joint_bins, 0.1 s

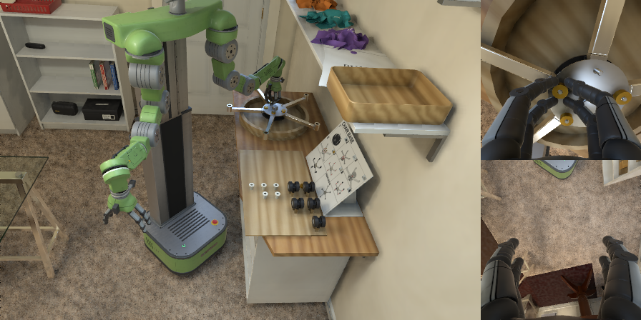R joints 52 -22 81 52 123 144 40, 325 -511 975, 0 0 -100, 86 52 0, 126, tips 18 -74 147, 18 74 147, -18 74 147, -18 -74 147. L joints 93 15 31 55 136 125 -140, 54 691 878, 0 0 -100, 100 -4 0, 8, tips 18 12 147, 18 -11 146, -18 -12 147, -18 12 147. Torso joints 778. Base. Camera 1109 -855 1978, -48 59 -65, 73 68 7

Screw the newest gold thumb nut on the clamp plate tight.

128 128 128 128 128 128 128 255 128 128 128 128 128 128 128 128 128 128 128 128 128 129 124 132 127 131 169 19 128 128 128 128 128 128 128 129 128 128 127 128 128 128 128 128
